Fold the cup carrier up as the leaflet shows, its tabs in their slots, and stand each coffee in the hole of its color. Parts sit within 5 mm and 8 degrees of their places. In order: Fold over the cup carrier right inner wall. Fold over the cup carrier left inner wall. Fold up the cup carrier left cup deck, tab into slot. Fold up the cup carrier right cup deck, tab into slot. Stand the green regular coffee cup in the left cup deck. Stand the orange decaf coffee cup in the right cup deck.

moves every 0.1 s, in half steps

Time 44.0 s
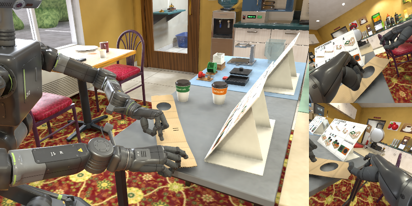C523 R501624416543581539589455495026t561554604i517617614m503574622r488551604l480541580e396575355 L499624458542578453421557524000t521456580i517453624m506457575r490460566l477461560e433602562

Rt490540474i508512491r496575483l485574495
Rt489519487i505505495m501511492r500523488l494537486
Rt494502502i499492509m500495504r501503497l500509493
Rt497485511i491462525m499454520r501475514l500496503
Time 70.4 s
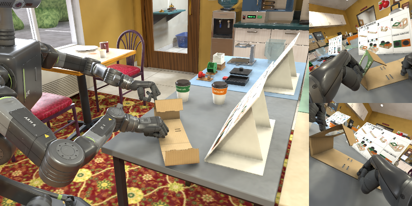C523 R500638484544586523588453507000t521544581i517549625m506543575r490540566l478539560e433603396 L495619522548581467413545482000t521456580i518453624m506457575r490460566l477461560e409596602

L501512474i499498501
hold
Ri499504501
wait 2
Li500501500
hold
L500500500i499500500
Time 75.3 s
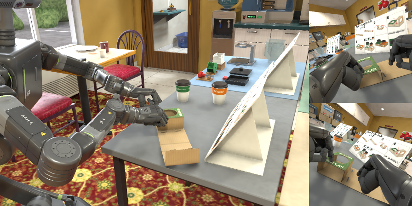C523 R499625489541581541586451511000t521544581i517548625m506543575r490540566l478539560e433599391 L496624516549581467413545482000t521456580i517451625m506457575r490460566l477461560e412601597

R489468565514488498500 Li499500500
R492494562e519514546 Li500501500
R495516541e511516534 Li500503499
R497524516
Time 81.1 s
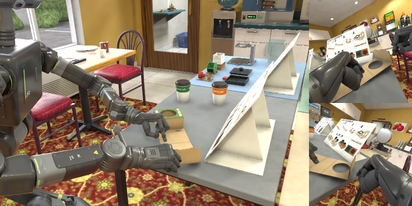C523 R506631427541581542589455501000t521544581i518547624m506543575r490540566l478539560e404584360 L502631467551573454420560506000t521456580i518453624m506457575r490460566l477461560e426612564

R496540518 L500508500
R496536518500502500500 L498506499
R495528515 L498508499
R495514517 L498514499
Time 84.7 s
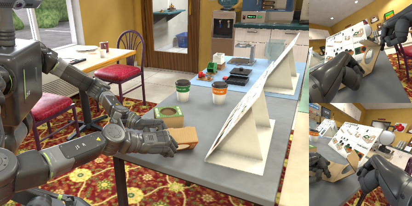C523 R505625439541581542589455500000t521544581i517549625m506543575r490540566l478539560e409587363 L502637467551573454420560506000t521456580i518455623m506457575r490460566l477461560e424615563

R497532492 L493428556511486509500i499500500
R496532498 L491424570516484514500i500498501e527438547
R498528504 L489426578515482515500e524438550
R498516504 L489444589510484513500i500498501e505450557
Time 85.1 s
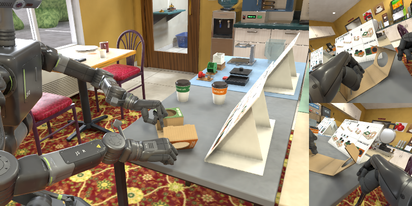C523 R505632439541581542589455500000t521544581i517548624m506543575r490540566l478539560e408589363 L500622481549581467415552502000t521456580i518454624m506457575r490460566l477461560e428604572

L489464598505484509500e486468566
L490482605499486506500e470482572
L490492601496488505500e461490572
L491504584495492502500e460494561
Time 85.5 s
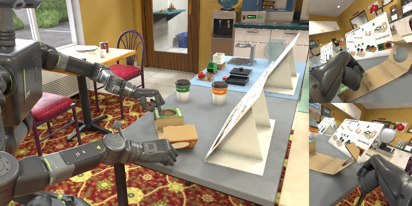C523 R505633439541581542589455500000t521544581i517548624m506543575r490540566l478539560e408590364 L498619501548583470413549493000t521456580i518453624m506457575r490460566l477461560e423600585

L493510560496494500500
L494520532
L497526516499498502500
R499498502 L500528504
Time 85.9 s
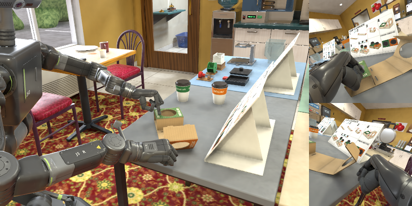C523 R505633438541581542589455500000t521544581i517548624m506543575r490540566l478539560e408590364 L498623507548582470413548491000t521456580i518453624m506457575r490460566l477461560e418601591

L499526502
hold
L497512501
hold
Li499501500
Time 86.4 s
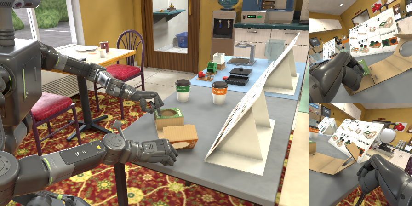C523 R504633439541581542589455500000t521544581i517548624m506543575r490540566l478539560e408590364 L498624507549582470413549491000t521456580i518451625m506457575r490460566l477461560e417602591

hold
R498502510
R496508524
R492516542
R490518557
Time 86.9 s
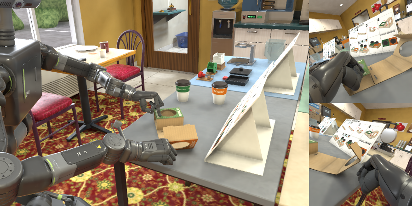C523 R504634442541581542589455500000t521544581i517548624m506543575r490540566l478539560e410593366 L498625507549582470413549491000t521456580i517452625m506457575r490460566l477461560e417602591

R489516565
R492508562
R495504557i499503501
R495500546
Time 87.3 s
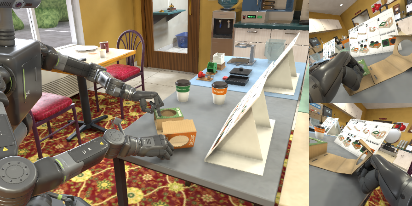C523 R502637454541581542589455500000t521544581i517549625m506543575r490540566l478539560e413599371 L498625507549582470413549491000t521456580i517452625m506457575r490460566l477461560e417602591

R495494537
R497486523e514496508
R497478521
R497474523i500499500
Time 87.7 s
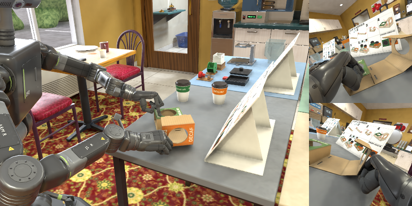C523 R502635459541581542589455499000t521544581i517551625m506543575r490540566l478539560e416600374 L498625507549582470413549491000t521456580i517452625m506457575r490460566l477461560e417602591

R495474526 Li500499500
R495476531i500498499
R495478535i501494498 Li499499500
R496480540i501495498 Li499498501
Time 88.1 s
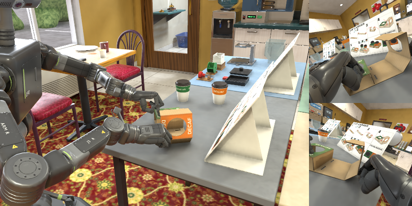C523 R502631463541581542589455499000t521544581i517551625m506543575r490540566l478539560e419599376 L498625507549582470413549491000t521456580i517452624m506457575r490460566l477461560e417602591

R494486539i501493498
R493490536i501497499
R493494530i501497499 Li500499500
R496496524i501496498
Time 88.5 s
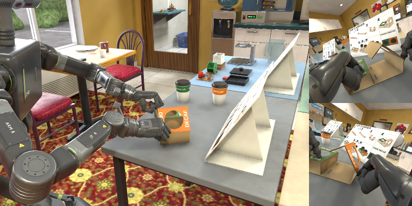C523 R501629469541581542589455499000t521544581i518546624m506543575r490540566l478539560e422601379 L498625507549582470413549491000t521456580i517451625m506457575r490460566l477461560e417602591

R497498516
R498500510i500498499 Li499500500
R498498495i500497499
R501494474
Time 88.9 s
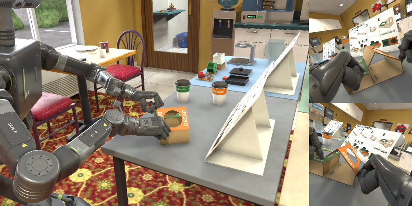C523 R501629471541581542589455500000t521543581i518544623m506543575r490540566l478539560e422601381 L498625508549582470413549491000t521456580i517451625m506457575r490460566l477461560e417602591

R502478461i500499499e490470467
R500452461i500501500e493456466
R499438482i499503501e504460480
R498442510i499505502
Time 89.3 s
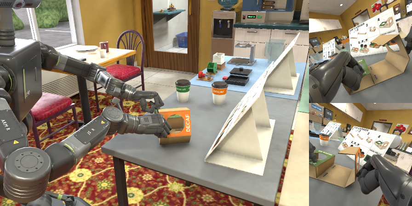C523 R501621464541581542589455500000t521543581i518544623m506543575r490540566l478539560e421595375 L498625507549582470413549491000t521456580i517451625m506457575r490460566l477461560e417602591

R495466537 Li500501499
R493488556i500502501 Li500501499
R495506557i500501500
R495514550 Li499499500
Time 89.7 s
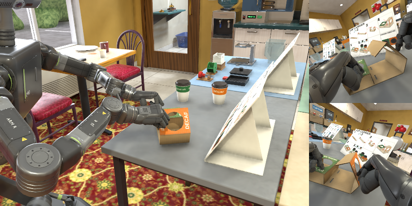C523 R500618472541581542589455500000t521544581i517548625m506543575r490540566l478539560e426597381 L498625508549582470413549491000t521456580i517452624m506457575r490460566l477461560e417602591

R495514535
Li499498500
Ri500499500 Li499498500
Li499497500
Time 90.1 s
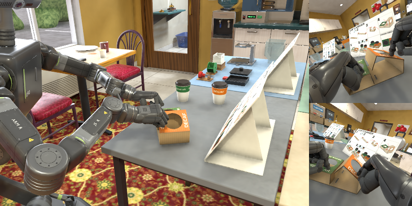C523 R500620477541581542589455500000t521544581i517549625m506543575r490540566l478539560e427599384 L498625507549582470413549491000t521456580i517452625m506457575r490460566l477461560e417602591

Li499497501
Li499496501
Li499497500
R500500500
R500502500 Li499497500
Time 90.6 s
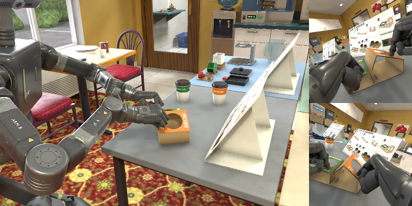C523 R500620477541581542589455500000t521544581i517548625m506543575r490540566l478539560e427599384 L498625507549582470413549491000t521456580i517451625m506457575r490460566l477461560e417602591

Li499498500
Li499497500
hold
hold
R499504502 Li499496500
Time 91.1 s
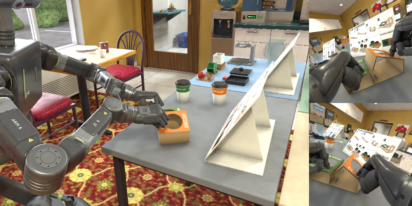C523 R500620477541581542589455500000t521544581i517548625m506543575r490540566l478539560e427599384 L498625507549582470413549491000t521456580i517451625m506457575r490460566l477461560e417602591

R499508502
R498510504e503500503 Li499496501
R499510506 Li499495501
R499508506
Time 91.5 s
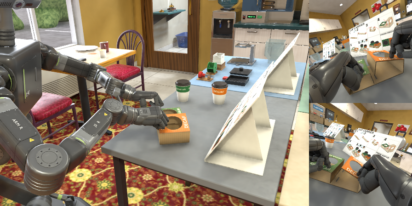C523 R500622478541581542589455500000t521544581i517548625m506543575r490540566l478539560e428600385 L498625507549582470413548491000t521456580i517451625m506457575r490460566l477461560e417602591

R499510508
R499508508
R499506508 Li499495501
hold
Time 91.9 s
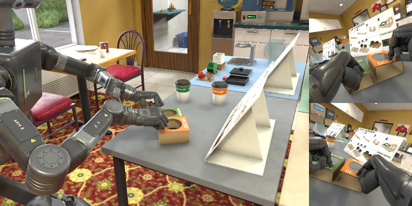C523 R499623479541581542589455500000t521544581i517548625m506543575r490540566l478539560e428601386 L498625507549582470413548491000t521456580i517451625m506457575r490460566l477461560e417602591

hold
Li499494501
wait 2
R500502500
hold
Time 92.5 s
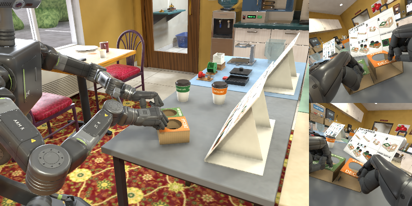C523 R499623480541581542589455500000t521544581i517548625m506543575r490540566l478539560e428601386 L498625507549582470413548491000t521456580i517450625m506457575r490460566l477461560e417602591

R500504500 Li499494501
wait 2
Li499493501
hold
Ri500499499
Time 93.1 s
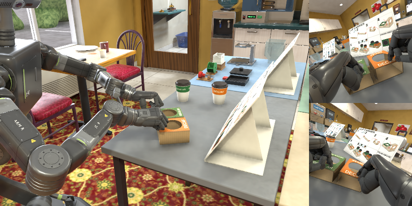C523 R499624480541581542589455500000t521544581i517548625m506543575r490540566l478539560e428601386 L498625507549582470413548491000t521456580i517450625m506457575r490460566l477461560e417602591

hold
Ri500498499
R499502502
hold
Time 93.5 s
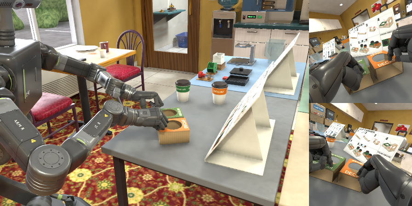C523 R499624480541581542589455500000t521544581i517549625m506543575r490540566l478539560e428601386 L498625507549582470413548491000t521456580i517450625m506457575r490460566l477461560e417602591

R500502504i500496499
R500504504
hold
R498502504i500498499
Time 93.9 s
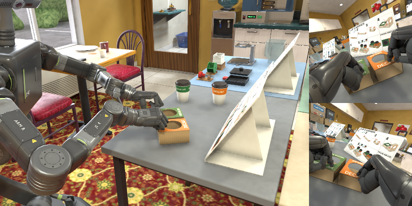C523 R500624480541581542589455500000t521544581i517548624m506543575r490540566l478539560e428602387 L498625507549582470413548491000t521456580i517450625m506457575r490460566l477461560e417602591

R498502504
hold
hold
L500488500500504500500
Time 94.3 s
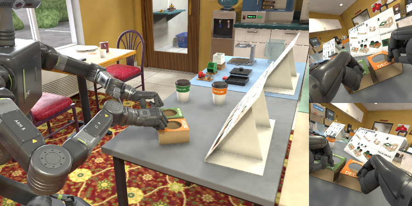C523 R500624481541581542589455500000t521544581i518546624m506543575r490540566l478539560e428602387 L498625507549582470413548491000t521456580i517449625m506457575r490460566l477461560e417602591

L501470494498508499500
L503468464493514497500e515488491
L502484437489516495500i500502500e518504473
L500508441491514496500i501503499e511518470
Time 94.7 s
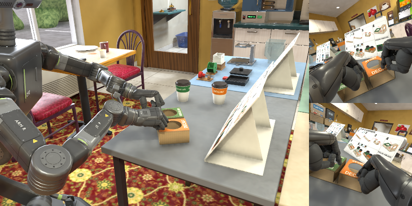C523 R500624481541581542589455500000t521543581i518545624m506543575r490540566l478539560e428602387 L498621499547579462413550497000t521456580i517449625m506457575r490460566l477461560e419601589

L498524466495508498500i501503499e500522480
Ri500501500 L499526488i500502499e495518491
L499520497499500497500i500502500e495512496
L498512499i500504499
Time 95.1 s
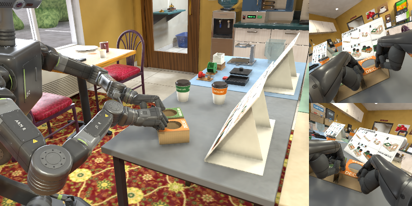C523 R499624481541581542589455500000t521543581i518546624m506543575r490540566l478539560e428602387 L498624497548578459414551498000t521456580i517452624m506457575r490460566l477461560e419604587

Ri499501501 Li500501500
L498502499
Ri499502501 L500494500
R500500500 L500482504i500501500
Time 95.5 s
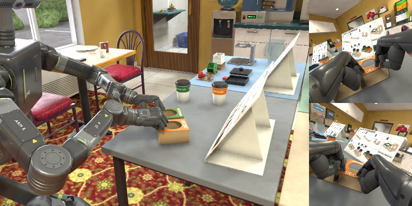C523 R499624481541581542589455500000t521544581i517547624m506543575r490540566l478539560e428602387 L498624496547578460414551498000t521456580i517452625m506457575r490460566l477461560e419604587

R500494500 L498470510
R500490500 L497464523
R497486501i499502501 L494466532
R497484501 L495474535
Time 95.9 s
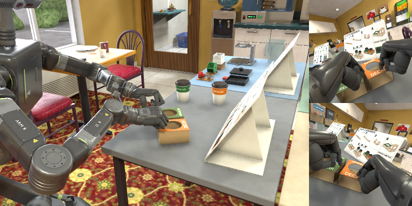C523 R499623481541581542589455500000t521544581i517548625m506543575r490540566l478539560e428601387 L498618501548578460414551498000t521456580i517453624m506457575r490460566l477461560e419601590

R497486501i500501500 L494484532
L496492520
hold
Ri500498500
hold
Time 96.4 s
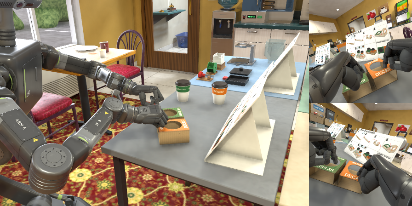C523 R499622481541581542589455500000t521544581i517548624m506543575r490540566l478539560e429601387 L498617504548578460414551498000t521456580i517453624m506457575r490460566l477461560e417599594

R498498499i500499500
Ri500501500
hold
L499500497
